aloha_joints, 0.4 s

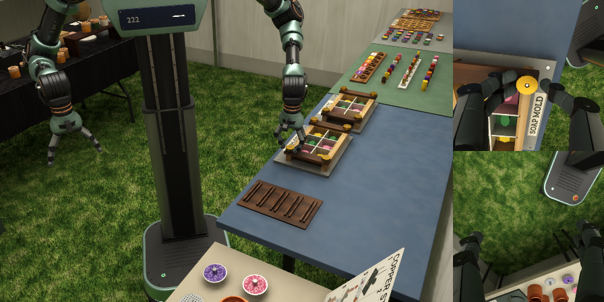R joints -28 33 131 29 -98 -91, 269 -309 192, 0 0 -100, -38 92 0, 126, tips 0 -75 146, 12 74 147, -12 74 147. L joints -42 46 109 38 -63 68, 210 414 74, 0 -1 -100, -61 -80 0, 32, tips 0 25 146, 12 -24 146, -12 -24 147. Torso joints 931. Base. Camera 1404 -9 881, -83 13 -55, 18 98 -4
[-0.728, 0.807, 1.904, 0.658, -1.092, 1.186, 0.25, 0.000, 0.025, 0.146, 0.012, -0.024, 0.146, -0.012, -0.024, 0.147, -0.491, 0.573, 2.295, 0.508, -1.709, -1.592, 1.00, 0.000, -0.075, 0.146, 0.012, 0.074, 0.147, -0.012, 0.074, 0.147, 0.931, 0.000, 0.000, 0.000]

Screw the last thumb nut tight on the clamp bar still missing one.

[-0.724, 0.799, 1.905, 0.645, -1.096, 2.125, 0.25, 0.000, 0.025, 0.146, 0.012, -0.024, 0.146, -0.012, -0.024, 0.147, -0.491, 0.573, 2.295, 0.508, -1.709, -1.591, 1.00, 0.000, -0.075, 0.146, 0.012, 0.074, 0.147, -0.012, 0.074, 0.147, 0.931, 0.000, 0.000, -0.001]
